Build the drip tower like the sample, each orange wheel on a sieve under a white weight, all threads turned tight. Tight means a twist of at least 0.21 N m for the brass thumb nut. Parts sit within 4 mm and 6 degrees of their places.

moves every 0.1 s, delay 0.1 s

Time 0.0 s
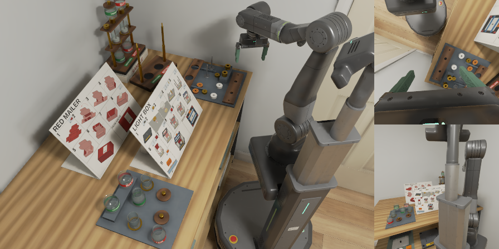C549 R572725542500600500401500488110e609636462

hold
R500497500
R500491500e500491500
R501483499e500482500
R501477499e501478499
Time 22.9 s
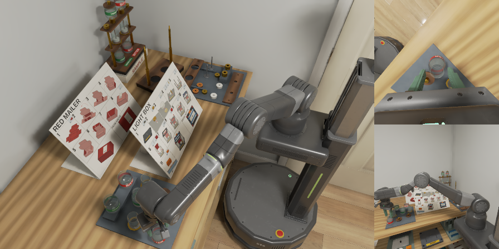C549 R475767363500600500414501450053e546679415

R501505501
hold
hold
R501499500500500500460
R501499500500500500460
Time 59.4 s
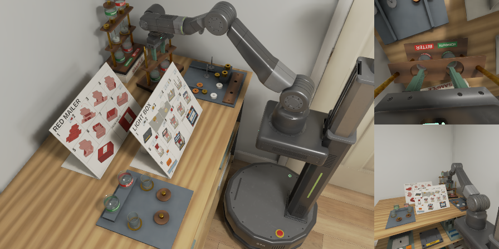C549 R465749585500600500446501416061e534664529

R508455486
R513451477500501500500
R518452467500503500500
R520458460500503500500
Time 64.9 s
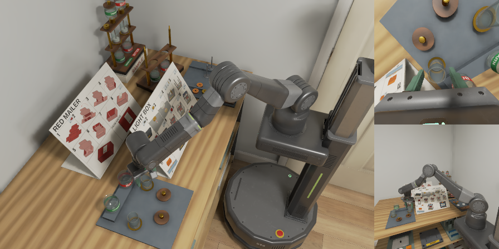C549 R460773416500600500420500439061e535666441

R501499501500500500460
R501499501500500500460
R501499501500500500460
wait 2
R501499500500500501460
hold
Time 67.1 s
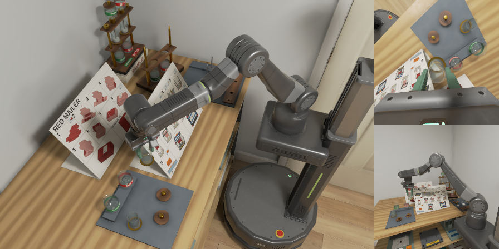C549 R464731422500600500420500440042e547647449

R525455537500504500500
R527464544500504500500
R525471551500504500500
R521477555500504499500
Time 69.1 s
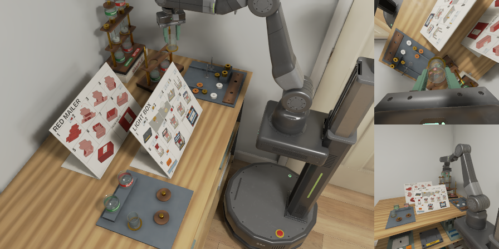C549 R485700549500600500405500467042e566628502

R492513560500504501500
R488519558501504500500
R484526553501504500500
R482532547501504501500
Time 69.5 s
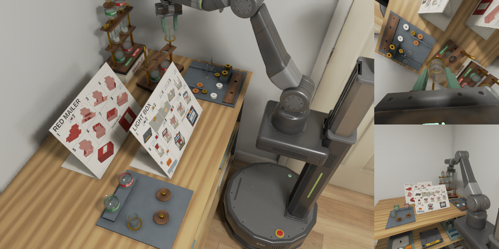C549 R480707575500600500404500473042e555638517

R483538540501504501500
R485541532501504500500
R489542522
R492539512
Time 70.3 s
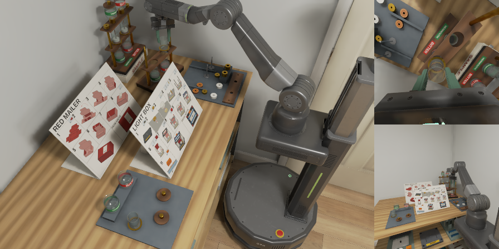C549 R472736595500600500402500479042e539660533

hold
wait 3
R500499498
R500499497
hold
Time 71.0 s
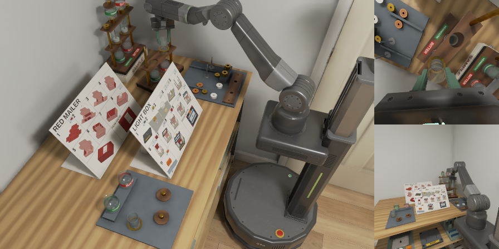C549 R471737595500600500402500479042e539661533

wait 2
R501500499
R501502499
R501504499
R501505499
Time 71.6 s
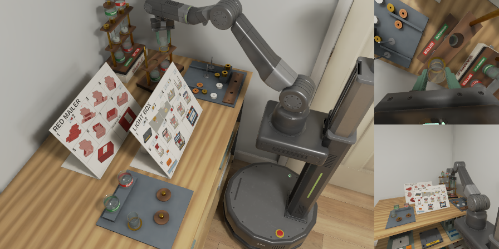C549 R471737595500600500402500479042e539661533

R501505499
R501504499
R501504499
R501504499
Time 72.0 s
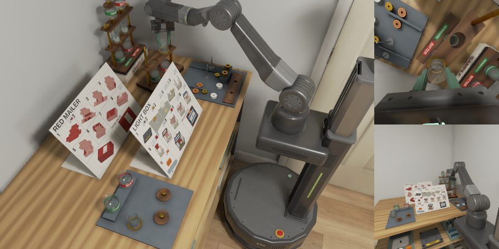C549 R471740595500600500402500479042e539661533

R501504499
hold
hold
R500499499500500500510
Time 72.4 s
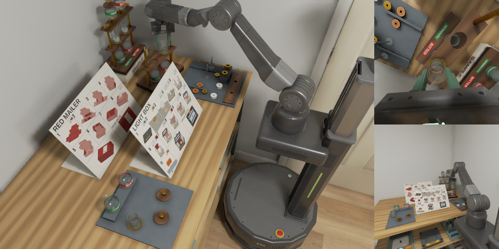C549 R471742595500600500402500479042e538662534

hold
hold
hold
hold
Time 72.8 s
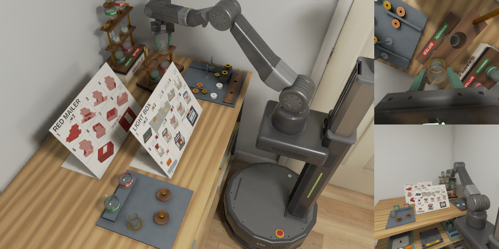C549 R471742595500600500402500479052e538662534

hold
R501492499
R501483499
R502473497
R504466492500499500500
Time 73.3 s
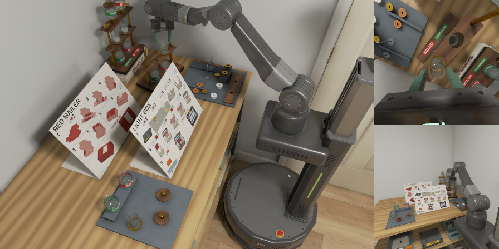C549 R471738595500600500402500479052e539661533

R509459481500497500500
R514457470501494500509
R519459460501491500500
R520463453501490500500
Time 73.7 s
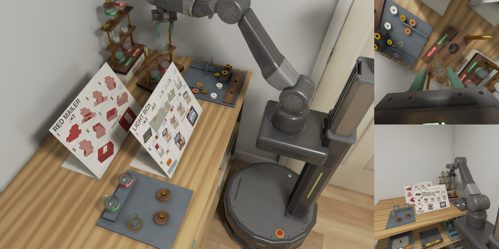C549 R476719585499600501404500472052e545650527

R518470448501490500500
R515478444501489500500
R510487441500489500500
R506494439500489500500
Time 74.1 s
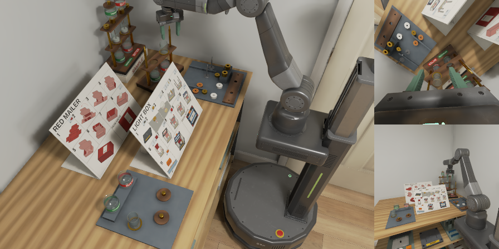C549 R483708562498600503410500457061e558634512

R502502438501489500500
R499506438501489501500
R497509439500489501500
R496511440500489501500
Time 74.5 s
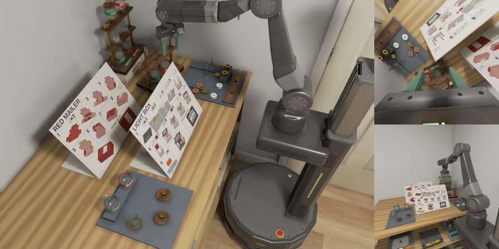C549 R483709534497600504418500442061e566627498

R495513440500490501500
R495513439500490501500
R495513439500490501500
R495512440500490501500
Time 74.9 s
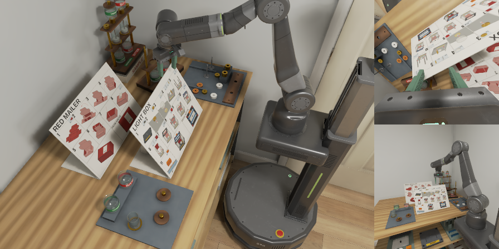C549 R480715507495600504429500430061e568626489

R496512441500490501500
R496512441500490501500
R495512440500490501500
R495512440500490501500
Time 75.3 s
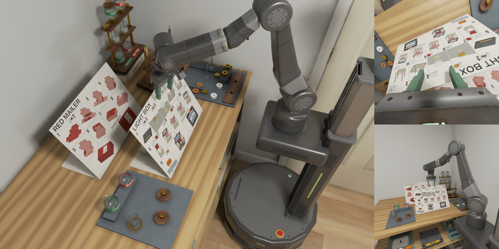C549 R477721481494600504440500420061e567626479

R495513440500490501500
R496513440500490501500
R496512440500490501500
R495512441500489501500
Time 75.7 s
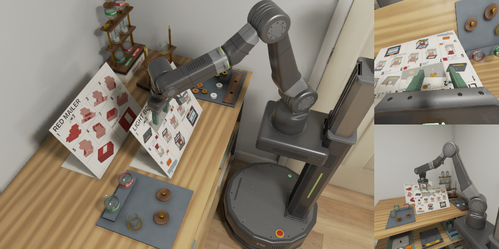C549 R475727454492600504453500412061e563630468

R495513441500489501500
R494513441499490501500
R493514442499490501500
R492516442500489501500
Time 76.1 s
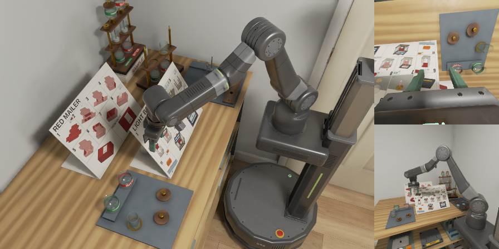C549 R472733427490599503468500405061e558636455

R489518443500489502500
R486521445500490502500
R482524448500490501500
R479527450499490501500
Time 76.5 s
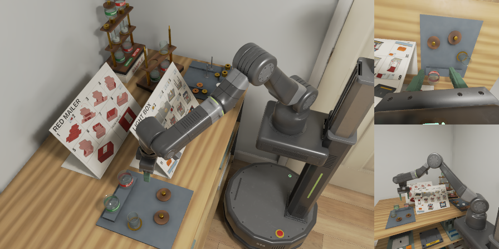C549 R466742402488599503484501401061e551648441

R477530454499489501500
R475532458499489502500
R478531465499491502500
R483528473500494501500
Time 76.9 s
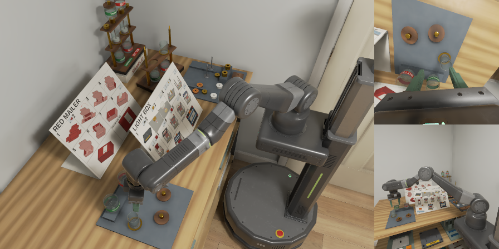C549 R455756381487599500500500400061e542669427

R490521485500497501500
R495515493
R499506498
R501502500
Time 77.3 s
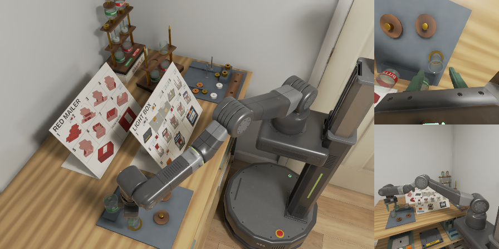C549 R451765375486599500504501400061e537684421

hold
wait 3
R501498502
R502498503
hold
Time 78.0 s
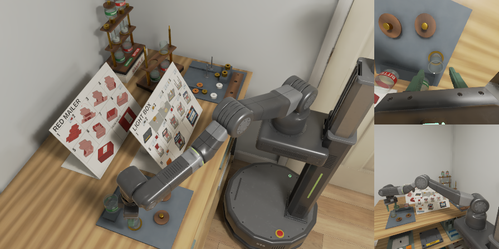C549 R451765375486599500504500400061e537685421

R501499501
hold
R501500501
R502503501
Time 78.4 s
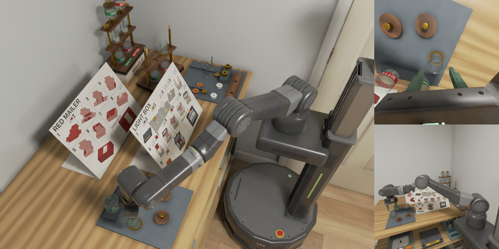C549 R451765375486599500504500400061e537684421

R502508501
R501512500
R501514500
R501513501
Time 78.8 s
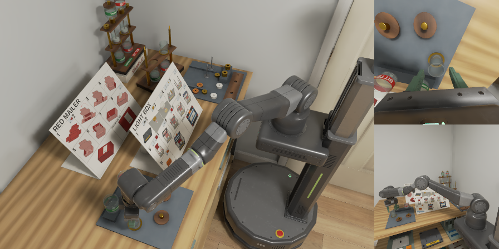C549 R451769375486599500504500400061e537686421

R502510501
R501505501
hold
hold
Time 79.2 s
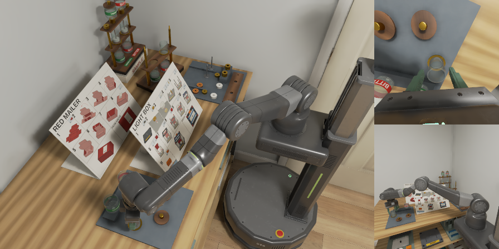C549 R451773375486599500504500400061e536688420

R502498500500500500460
R502499500500500500460
R501499501500500500460
R501499501
R501499501499500500460
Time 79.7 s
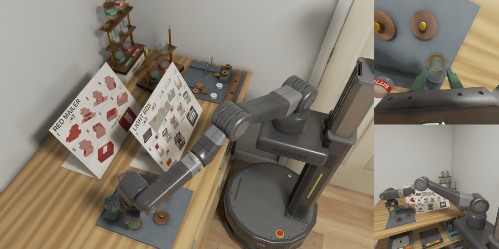C549 R451773375486599500504500400042e536688420

R502499501499500500490
R502499501500500500490
R501499500500500500490
R501499500
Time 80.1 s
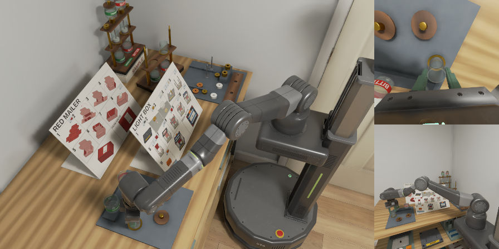C549 R451773375486599500504500400042e536688420

hold
hold
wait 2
R501491501
R502482501
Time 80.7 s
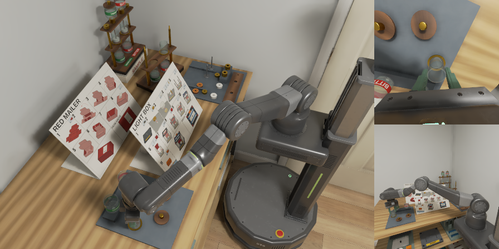C549 R451773375486599499504500400042e536688420

R503469503
R505460507
R511453517
R517451527
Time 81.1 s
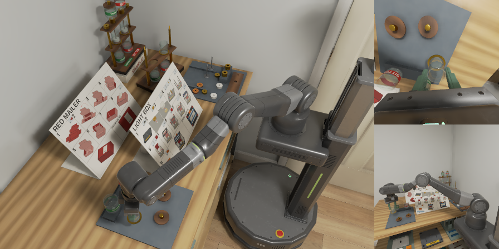C549 R452759377486599499504500400042e538681422

R521453535
R524459541
R524465546
R522468550
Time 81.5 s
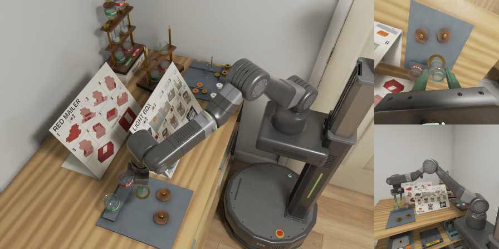C549 R461740393486599499504499400042e547657434

R518471553
R514473554
R510475556
R508476558
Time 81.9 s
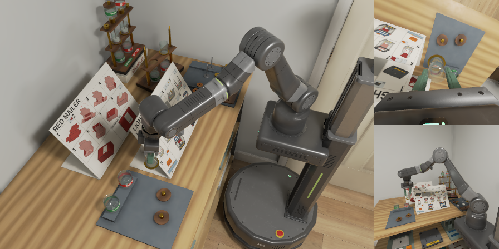C549 R468728417486599499504499400042e557640449

R506478559
R505479558
R504479558
R503479559
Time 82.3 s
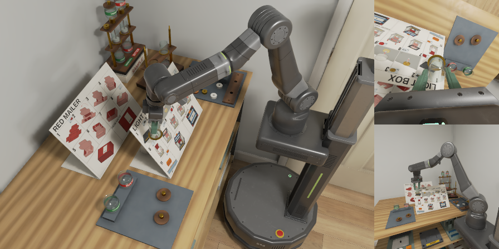C549 R471719442486599499504499400042e563631463

R503480560
R503480559
R504479558
R504479558
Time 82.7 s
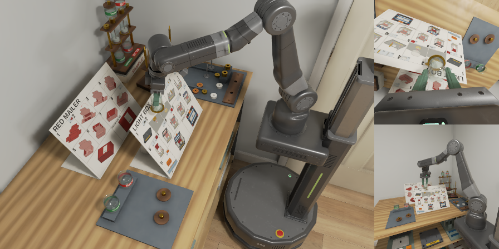C549 R471710468486599499504499400042e568626474

R504479559
R503480559
R503479559
R504480559
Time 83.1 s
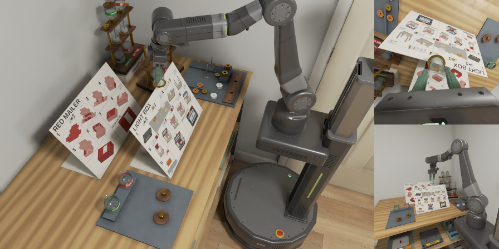C549 R473701494486599499504499400042e571624483

R504480558
R503480558
R502482559
R500485560
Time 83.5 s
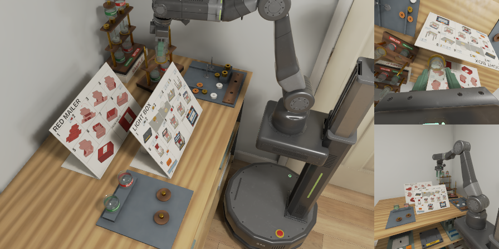C549 R473693520486599499504499400042e570625492

R497491560
R494497560
R489506558
R485516554
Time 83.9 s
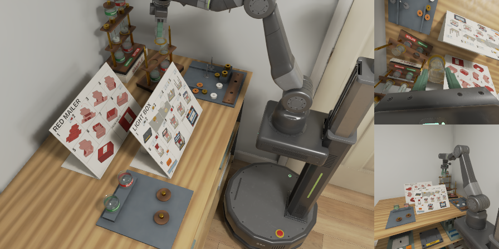C549 R471690547486599499504499400042e562630502

R481527548
R480535542
R482542532
R486546524
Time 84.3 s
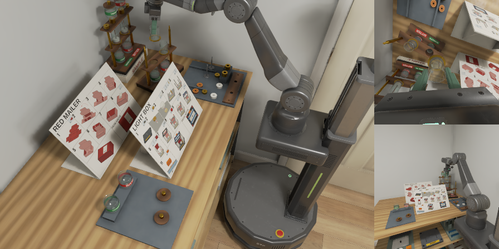C549 R463703568487599499504499400042e549642515

R491547516
R494547510
R497544505
R499539502
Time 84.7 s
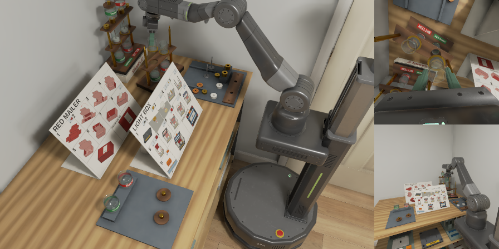C549 R458725575486599499504499400042e541651521

R500529501
R500518500
R501508499
hold
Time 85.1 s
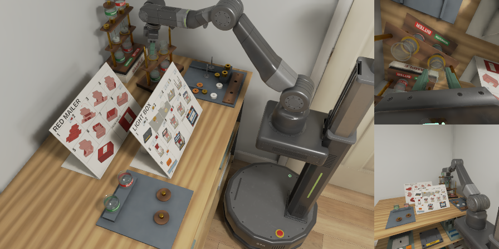C549 R458736576486599499504500400042e539654523

hold
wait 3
R501499498
hold
R501499498
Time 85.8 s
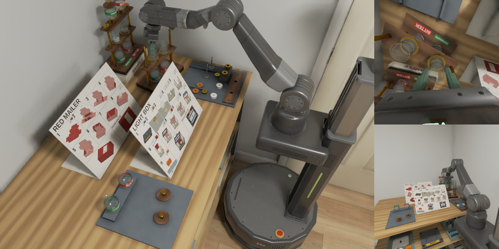C549 R458737575486599499504500400042e539654523

hold
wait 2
R501500500
R501503500
R501505499501500500500
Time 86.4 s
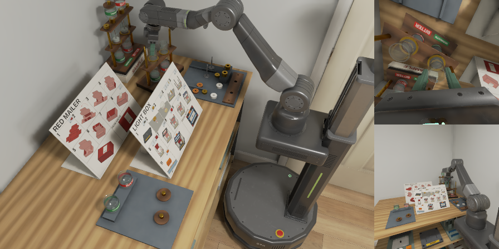C549 R458737575486599499504500400042e539654523

R501505499
R500504499
R501504500
R501504499
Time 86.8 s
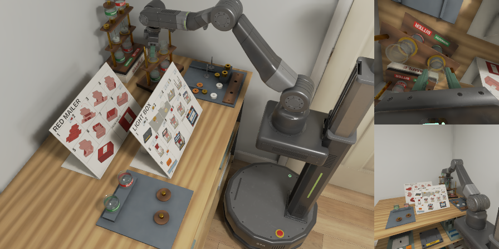C549 R458740575486599500504500400042e538655523

R501504499
R501503499
hold
hold
